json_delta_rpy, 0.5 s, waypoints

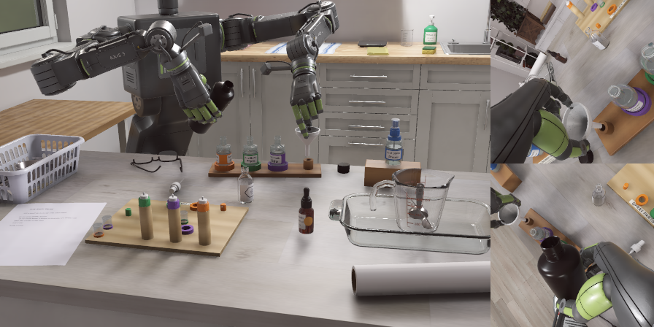R 460 -86 183, -45 68 -58, 71 -12 -69, 48, tips 16 16 124, 22 79 125, 4 80 126, -13 76 122, -28 72 109. L 605 104 115, 21 14 -97, -70 71 -5, 37, tips 15 -10 125, 15 -79 125, 6 -45 63, -10 -43 56, -22 -42 51. Base. Camera 1732 -747 512, -81 48 -32, 52 86 -3

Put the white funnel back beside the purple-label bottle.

{"right": {"position": {"x": 0.2, "y": -0.4, "z": 0.2}, "rotation": {"roll": 0.0, "pitch": 0.1, "yaw": 0.0}, "grip": 0.35, "thumb": {"thumb_x": 4.4, "thumb_y": 51.7, "thumb_z": -21.2}, "index": {"index_x": -1.7, "index_y": -30.0, "index_z": -8.1}, "middle": {"middle_x": 0.4, "middle_y": -18.9, "middle_z": -4.9}, "ring": {"ring_x": 0.5, "ring_y": -6.6, "ring_z": -1.0}, "little": {"little_x": 0.1, "little_y": -0.2, "little_z": 0.0}}, "left": {"position": {"x": 0.5, "y": -0.2, "z": -8.8}, "rotation": {"roll": 0.0, "pitch": 0.1, "yaw": 0.0}, "grip": 0.23, "thumb": {"thumb_x": 1.6, "thumb_y": -14.5, "thumb_z": -1.0}, "index": {"index_x": 1.1, "index_y": 14.3, "index_z": -1.8}, "middle": {"middle_x": 0.0, "middle_y": 0.5, "middle_z": 0.7}, "ring": {"ring_x": -0.2, "ring_y": 0.2, "ring_z": 0.0}, "little": {"little_x": 0.7, "little_y": 0.8, "little_z": 0.8}}, "base": {"forward": 0.0, "left": 0.1, "turn_left": 0.0}}
